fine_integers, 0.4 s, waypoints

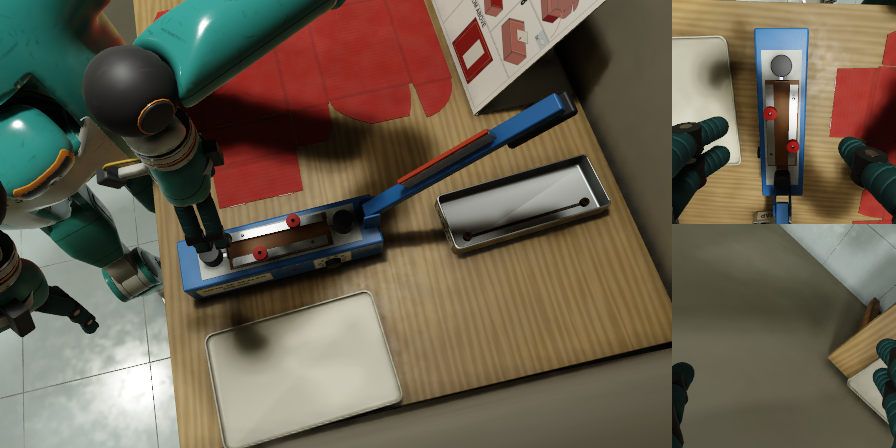R 391 -91 283, 20 -43 -88, -27 84 -48, 126, tips 0 -75 146, 12 74 147, -12 74 147. L 341 166 253, 0 0 -100, -91 42 0, 79, tips 0 49 146, 12 -48 147, -12 -47 147. Base. Camera 643 172 829, -30 17 -94, 58 81 -5
39146,-9090,28257,-4811,28804,-7174,12610,0,-7491,14558,1151,7364,14673,-1152,7364,14674,34095,16598,25279,16901,-26436,48,7892,0,4858,14574,1151,-4753,14689,-1151,-4736,14653,0,0,0

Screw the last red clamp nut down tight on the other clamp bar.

done
